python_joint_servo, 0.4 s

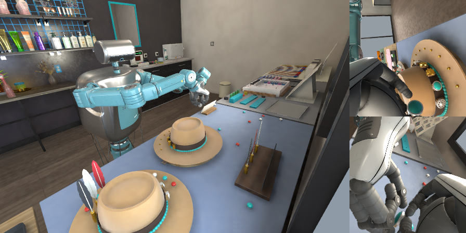R joints 108 3 -82 60 89 -62 19, 626 89 964, -14 14 -98, 75 66 -1, 0, tips 18 39 106, 18 59 108, 6 45 63. L joints 79 29 -39 76 105 -86 -113, 615 104 967, 51 -53 -67, 72 69 0, 20, tips 15 -22 124, 16 -71 125, 7 -44 74. Torso joints 187. Base. Camera 849 -765 1320, -38 82 -44, 92 39 -6
right.servo_j([1.886, 0.061, -1.430, 1.039, 1.555, -1.075, 0.334])
right.gripper.move(0.000)
right.move_thumb(0.018, 0.039, 0.106)
right.move_index(0.018, 0.059, 0.108)
right.move_middle(0.006, 0.045, 0.063)
left.servo_j([1.385, 0.504, -0.676, 1.324, 1.830, -1.496, -1.981])
left.gripper.move(0.020)
left.move_thumb(0.015, -0.022, 0.124)
left.move_index(0.016, -0.071, 0.125)
left.move_middle(0.007, -0.044, 0.074)
torso.move(0.187)
base.move(0.000, 0.000, 0.000)

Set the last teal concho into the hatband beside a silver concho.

right.move_thumb(0.018, 0.045, 0.102)
right.move_index(0.019, 0.054, 0.105)
left.servo_j([1.383, 0.494, -0.679, 1.315, 1.822, -1.489, -1.987])
left.gripper.move(0.021)
left.move_thumb(0.015, -0.023, 0.124)
left.move_index(0.015, -0.071, 0.125)
left.move_middle(0.007, -0.044, 0.075)
